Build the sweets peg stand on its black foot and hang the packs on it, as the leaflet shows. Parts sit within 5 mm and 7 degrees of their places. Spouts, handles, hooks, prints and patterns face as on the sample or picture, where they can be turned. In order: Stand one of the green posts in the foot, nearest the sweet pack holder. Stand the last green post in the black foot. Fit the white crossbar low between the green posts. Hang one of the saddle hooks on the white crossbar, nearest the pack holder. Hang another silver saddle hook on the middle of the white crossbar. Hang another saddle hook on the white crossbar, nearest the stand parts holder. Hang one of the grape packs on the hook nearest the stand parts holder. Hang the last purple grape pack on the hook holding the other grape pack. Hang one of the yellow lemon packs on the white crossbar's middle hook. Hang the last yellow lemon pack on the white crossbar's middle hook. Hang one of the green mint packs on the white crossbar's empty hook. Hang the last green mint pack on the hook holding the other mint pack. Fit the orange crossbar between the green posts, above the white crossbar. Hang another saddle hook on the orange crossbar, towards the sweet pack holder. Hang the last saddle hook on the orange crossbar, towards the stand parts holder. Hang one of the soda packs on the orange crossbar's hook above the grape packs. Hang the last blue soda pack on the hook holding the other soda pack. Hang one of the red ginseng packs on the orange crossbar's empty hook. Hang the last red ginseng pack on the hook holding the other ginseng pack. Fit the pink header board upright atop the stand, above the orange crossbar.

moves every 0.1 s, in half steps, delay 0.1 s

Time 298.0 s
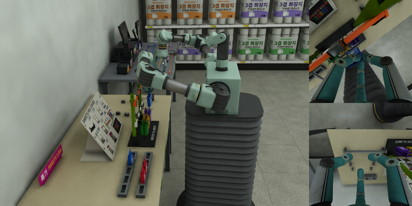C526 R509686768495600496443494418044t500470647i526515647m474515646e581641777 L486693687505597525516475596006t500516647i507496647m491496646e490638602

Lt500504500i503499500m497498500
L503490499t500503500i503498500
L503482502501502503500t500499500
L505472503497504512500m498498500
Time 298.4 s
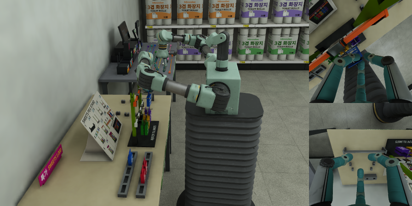C526 R509686768495600496443494418044t500470647i526515647m474515646e581641777 L486692688504597524516475596012t500519647i510495647m489496646e490639603

L510468503493508524500i503498500m497498500
L512472500487512534500t500499500i504497500
L510480494484516539500t500499500m498498501
L510488490483516541500i502498500
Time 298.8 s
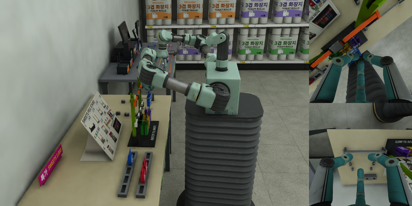C526 R509686768495600496443494418044t500470647i526515647m474515646e581641777 L487688688493598520523482596015t500517647i513493647m486493646e493631606

L508494486485516542500
L509496484484516544500
L509496484484516544500
L511498485484516544500
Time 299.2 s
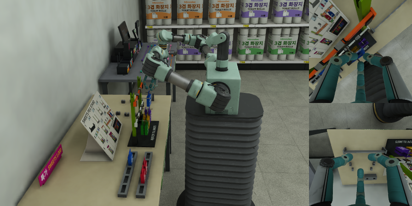C526 R509686768495600496443494418044t500470647i526515647m474515646e581641777 L488687686471595512535499594016t500516647i514492647m486492647e498623610

L510500487485516542500
L511506488485516542500
L510506490484516544500
L510510490485514542500
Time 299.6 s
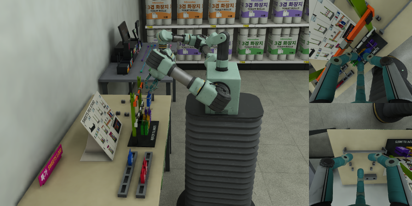C526 R509686768495600496443494418044t500470647i526515647m474515646e581641777 L488687684449586508542517589016t500516647i514492647m486492647e504617615

L508510491485512538500
L502512492489510526500
L491514495493506517500
L480512498
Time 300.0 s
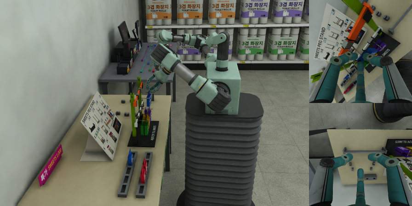C526 R509686768495600496443494418044t500470647i526515647m474515646e581641777 L489689683433574505543532584016t500516647i514492647m486492647e508614620

L472508500
L469500501
L472498500
L479496500
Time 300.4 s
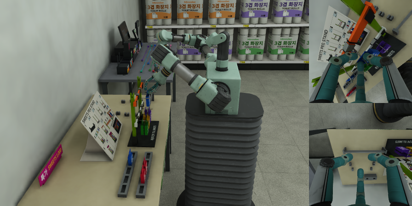C526 R509686768495600496443494418044t500470647i526515647m474515646e581641777 L484691684432573505543534584016t500516647i514492647m486492647e507615620

hold
hold
hold
hold
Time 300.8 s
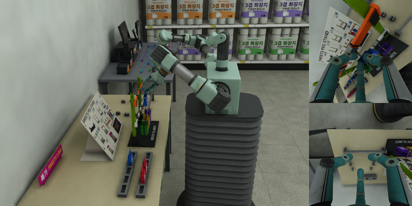C526 R509686768495600496443494418044t500470647i526515647m474515646e581641777 L482691684432573505543534584016t500516647i514492647m486492647e507616620

hold
L502498497
hold
hold
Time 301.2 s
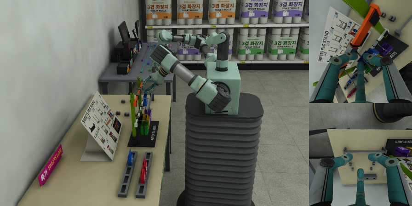C526 R509686768495600496443494418044t500470647i526515647m474515646e581641777 L482691684432573505543534584016t500516647i514492647m486492647e507616620

hold
hold
hold
hold
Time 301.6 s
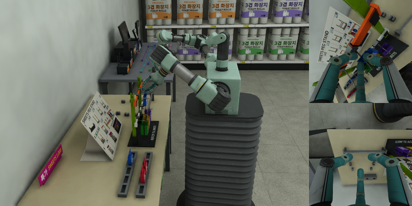C526 R509686768495600496443494418044t500470647i526515647m474515646e581641777 L482691684432573505543534584016t500516647i514492647m486492647e507616620

hold
L497496498
L491496499
L489496498
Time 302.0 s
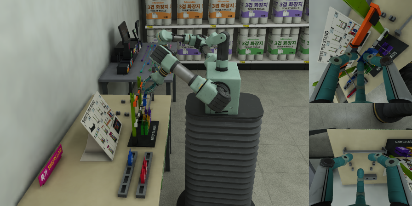C526 R509686768495600496443494418044t500470647i526515647m474515646e581641777 L482691684432573505543534584016t500516647i514492647m486492647e507616620

hold
L506492497
L517484494
L530466487
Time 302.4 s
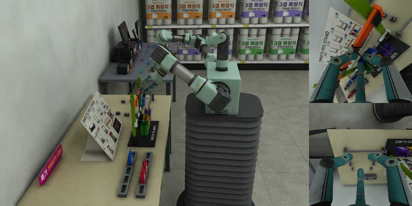C526 R509686768495600496443494418044t500470647i526515647m474515646e581641777 L480690684432573505543534584016t500516647i514492647m486492647e506616619

L535452476502498497500
L526454448506496490500
L510466418509492484500
L498482388511490476500
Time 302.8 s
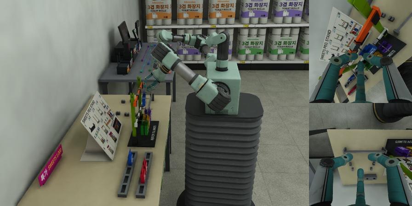C526 R509686768495600496443494418044t500470647i526515647m474515646e581641777 L485684680434575505543531585016t500516647i514492647m486492647e507610612

L492492370513490473500e448510357
L492504362513488470500e448526343
L492514362513488470500e454538340
L491526363513488470500e465548341
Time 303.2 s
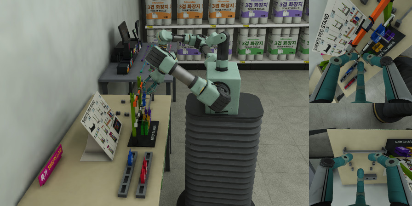C526 R508686768495600496443494418044t500470647i526515647m474515646e581641777 L484683659446584508541518589016t500516647i514492647m486492647e499612586

L488538368514488471500
L483550373514488471500
L479560377514486471500
L474570381513486470500
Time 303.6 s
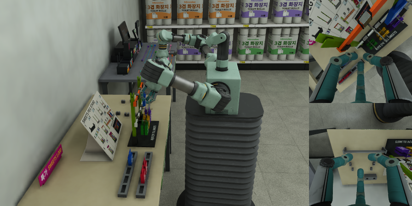C526 R509686768495600496443494418044t500470647i526515647m474515646e581641777 L483690637459591512537504593016t500516647i514492647m486492647e496623559

L471576386514488469500
L465582392514488469500
L459584398515488470500
L455586402514488471500
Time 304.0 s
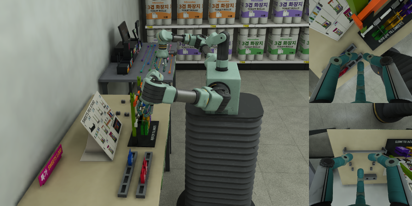C526 R509686768495600496443494418044t500470647i526515647m474515646e581641777 L478703619475595517529490595016t500516647i514492647m486492647e499638537

L451588405514488471500
L447588407514488471500
L444588410514488471500
L444582417513488473500
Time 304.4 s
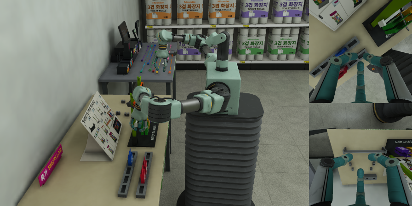C526 R509686768495600496443494418044t500470647i526515647m474515646e581641777 L470718604490596524520478595016t500516647i514492647m486492647e505652524

L449572429511490476500
L459554446508492482500
L473536463504494489500
L486516480503496495500
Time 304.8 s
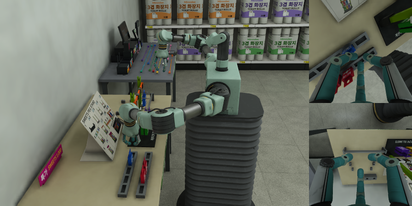C526 R509686768495600496443494418044t500470647i526515647m474515646e581641777 L462730592502595531511469595016t500516647i514492647m486492647e506659522

hold
hold
L503498499
hold
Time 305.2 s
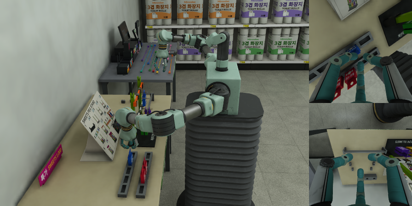C526 R509686768495600496443494418044t500470647i526515647m474515646e581641777 L461732591503595531509469594016t500516647i514492647m486492647e506660522

hold
hold
hold
L502498501
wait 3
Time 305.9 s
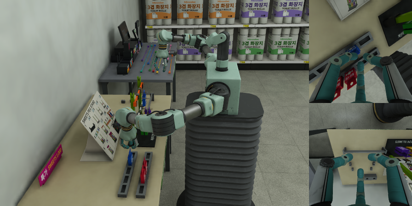C526 R509686768495600496443494418044t500470647i526515647m474515646e581641777 L461732591503595531509469594016t500516647i514492647m486492647e506660522

L501504503
L499510506
L496522511498500499500
L496530511
L498530508
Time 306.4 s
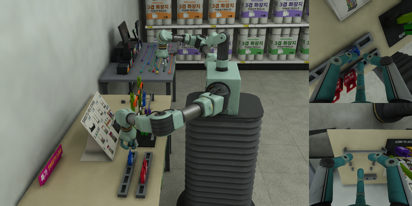C526 R509686768495600496443494418044t500470647i526515647m474515646e581641777 L460734592503595531509469595016t500516647i514492647m486492647e505660523

L501524503
L502514501
hold
hold
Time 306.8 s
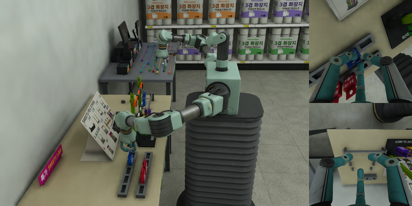C526 R509686768495600496443494418044t500470647i526515647m474515646e581641777 L460739593503595531509469595016t500516647i514492647m486492647e504663525

hold
Li497502500m503501500
hold
Li497502500m503501500
Li497502500m503502500
Li497502500m503502500
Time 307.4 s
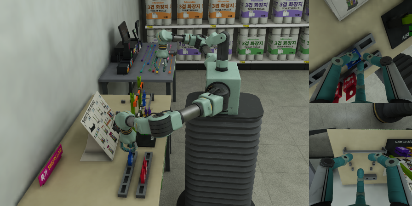C526 R509686768495600496443494418044t500470647i526515647m474515646e581641777 L460739593503595531509469595012t500516647i511494647m489493647e504663525

Li497502500m503502500
Li497502500m503502500
hold
Lm502501499
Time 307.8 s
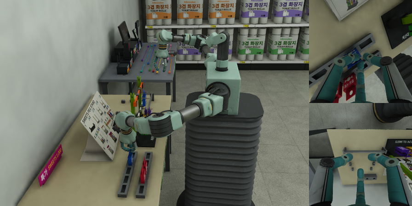C526 R509686768495600496443494418044t500470647i526515647m474515646e581641777 L460739593503595531509469595007t500516647i508496647m492496647e504663525

Li498500499m502501499
Li497500498m503501498
Li496500498m504501498
Li496500498
Li495499498m505500498
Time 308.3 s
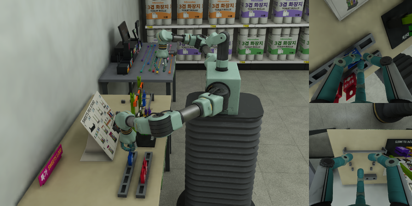C526 R509686768495600496443494418044t500470647i526515647m474515646e581641777 L460739593503595531509469595006t500516647i508496647m493496647e504663525

L502492497
L502480497i494500498
L504460500
L509436508
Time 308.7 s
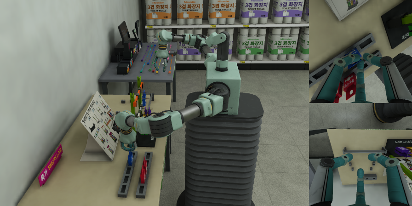C526 R509686768495600496443494418044t500470647i526515647m474515646e581641777 L460738593503595531509469595006t500516647i507495647m493496647e504663525

L522418522e501452503
L539406541497500501500e497444510
L556402560
L565400572
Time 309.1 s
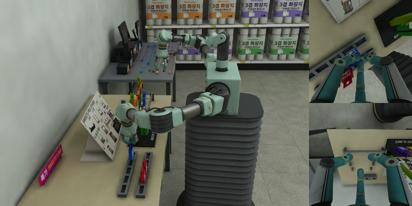C526 R509686768495600496443494418044t500470647i526515647m474515646e581641777 L464725597503595530509470595006t500516647i507495647m493496647e504654525

L566402577498500499500
L567406580498500499500
L569410584496500500500
L570414587
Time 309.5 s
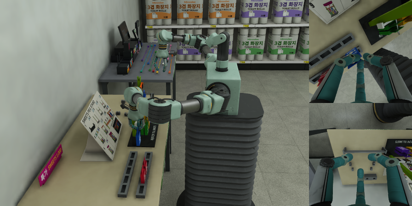C526 R509686768495600496443494418044t500470647i526515647m474515646e581641777 L474708611503596529509471595006t500516647i507495647m493496647e502645531

L569420593
L568426599498500499500
L566436605497500501500
L563444610497500501500
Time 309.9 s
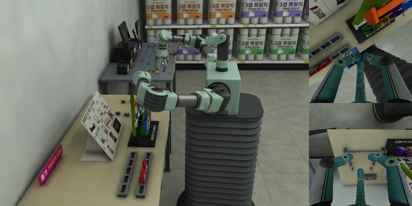C526 R509686768495600496443494418044t500470647i526515647m474515646e581641777 L485696627503596527509473596006t500516647i507495647m493496647e497636544

L557452618497500501500
L549462623
L539474629498500499500e481468637
L531486631498500499500
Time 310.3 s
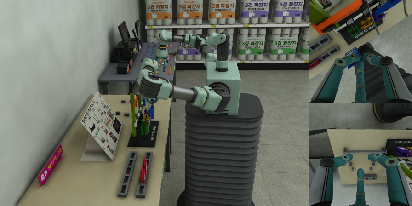C526 R509686768495600496443494418044t500470647i526515647m474515646e581641777 L494688647502597525509475596006t500516647i507495647m493496647e492629565

L520496634497500501500
L512506636497500501500
L503512631
L496516620499500502500
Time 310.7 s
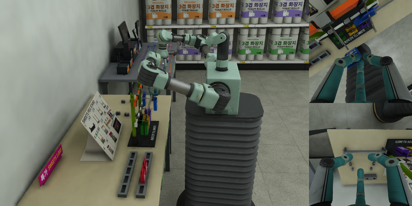C526 R509686768495600496443494418044t500470647i526515647m474515646e581641777 L496688670503597522509478597006t500516647i507495647m493496647e491627589

L492514594499500502500
L492510567
L496506539
hold
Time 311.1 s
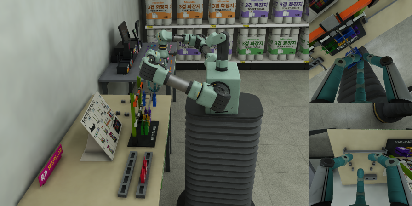C526 R509686768495600496443494418044t500470647i526515647m474515646e581641777 L495690685502598521509479597006t500516647i507495647m493496647e493629601

hold
hold
hold
hold
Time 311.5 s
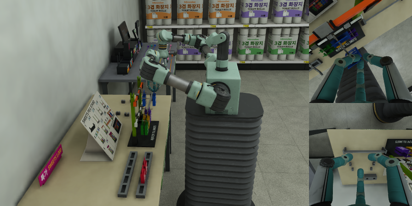C526 R509686768495600496443494418044t500470647i526515647m474515646e581641777 L494691687502598521509478597006t500516647i507495647m493496647e493629604

hold
hold
L500496496
hold
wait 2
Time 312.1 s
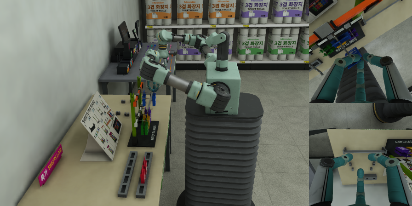C526 R509686768495600496443494418044t500470647i526515647m474515646e581641777 L494691687502598522509478597006t500516647i507495647m493496647e493629604

L498498496503500499500
L490498497507502500500
L483498497
L480498498506502501500
L479500500
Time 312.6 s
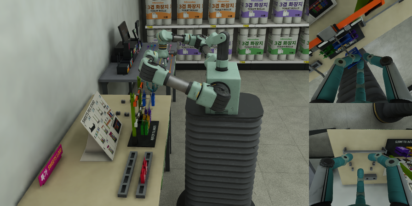C526 R509686768495600496443494418044t500470647i526515647m474515646e581641777 L492691687502597524510476596006t500516647i507495647m493496647e492630602

L481504501
L484508500
L491510499
hold
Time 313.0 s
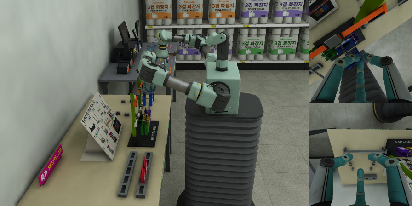C526 R509686768495600496443494418044t500470647i526515647m474515646e581641777 L489692687502597525510475596006t500516647i507495647m493496647e492632602

hold
L502498497
hold
hold
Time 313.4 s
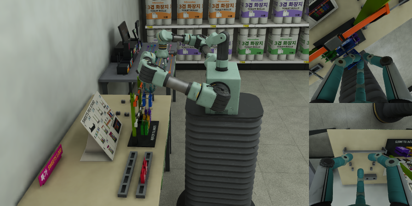C526 R509686768495600496443494418044t500470647i526515647m474515646e581641777 L488693687502597525510475596006t500516647i507495647m493496647e492632602

Li500501500m500501500
Li499500500m501500500
L502496497t500502500i501499500m499499500
L501494498t500503500i502498500m498498500
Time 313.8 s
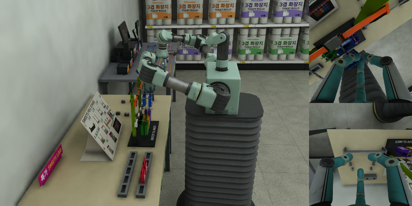C526 R509686768495600496443494418044t500470647i526515647m474515646e581641777 L488693687502597525510475596007t500516647i508496647m492496647e492632602

L503488499i503498500m497498500
L503480502500502504500t500499500
L506472501495508513500i505497500m496497500
L508470498490514522500t500498500
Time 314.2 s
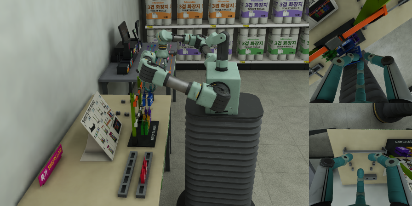C526 R509686768495600496443494418044t500470647i526515647m474515646e581641777 L488691688501597525511475596012t500518647i510494647m489494647e492632602

L508476493484520528500
L509486489482522531500
L508492486481524533500
L509496484482524536500
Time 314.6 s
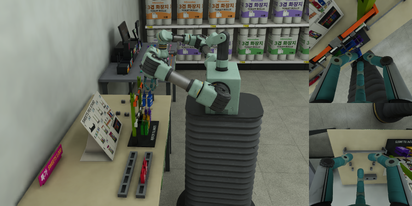C526 R509686768495600496443494418044t500470647i526515647m474515646e581641777 L489688687486598516526488596016t500516647i514492647m487492647e497622607

L509496484482524536500
L511500485482524536500
L510502487480524535500
L509506489481524533500
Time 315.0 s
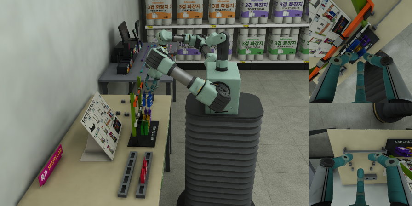C526 R509686768495600496443494418044t500470647i526515647m474515646e581641777 L490688684468595508540505591016t500516647i514492647m487492647e502616611

L509508489482522531500
L508510491486520529500
L501512491490514522500
L493516496495508513500
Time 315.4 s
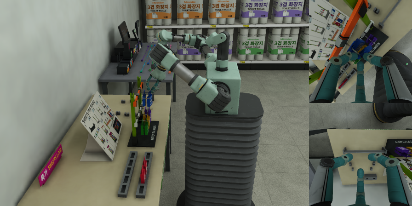C526 R509686768495600496443494418044t500470647i526515647m474515646e581641777 L490690683454589504549521585017t500516647i514492647m487492647e507612615

L483512497
L480506498499500502500
L485500498
hold
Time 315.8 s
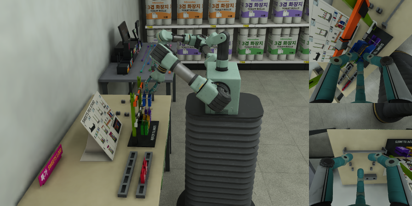C526 R509686768495600496443494418044t500470647i526515647m474515646e581641777 L487691683452587504549524584017t500516647i514492647m487492647e507613616

hold
hold
hold
hold
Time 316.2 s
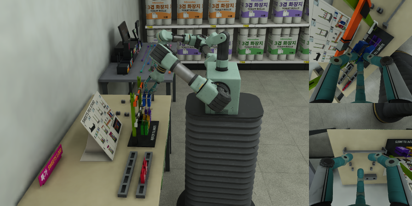C526 R509686768495600496443494418044t500470647i526515647m474515646e581641777 L487692683452587503549524584017t500516647i514492647m487492647e507613616

hold
hold
hold
hold
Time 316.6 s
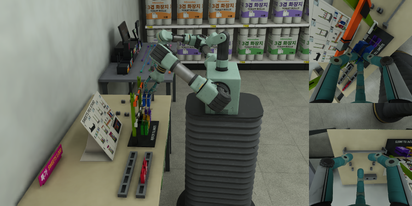C526 R509686768495600496443494418044t500470647i526515647m474515646e581641777 L487692683452588503549524584017t500516647i514492647m487492647e507613616

hold
L496496500
L492494502499502502500
L490494501
